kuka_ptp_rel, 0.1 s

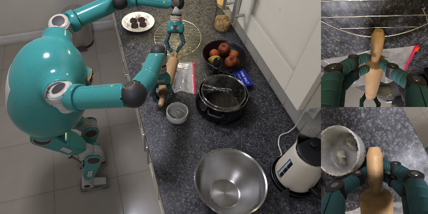R joints 132 63 -99 106 -78 95 91, 483 -218 964, -1 -35 -94, -90 41 -15, 12, tips 0 -14 146, 12 17 148, -12 13 147. L joints 117 46 -81 50 -52 88 5, 623 89 980, -16 -45 -88, 91 -40 4, 16, tips 0 17 145, 12 -16 147, -12 -16 146. Torso joints 407. Camera 266 -1064 2038, 15 60 -79, 97 -24 0

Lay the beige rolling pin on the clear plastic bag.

R: PTP_REL {A1 -0.48, A2 -0.33, A3 -0.12, A4 0.01, A5 -0.37, A6 -0.43, A7 0.32}
R: GRIP(8.1)
L: PTP_REL {A1 -0.60, A2 0.13, A3 0.03, A4 0.27, A5 -0.03, A6 -0.39, A7 -0.36}
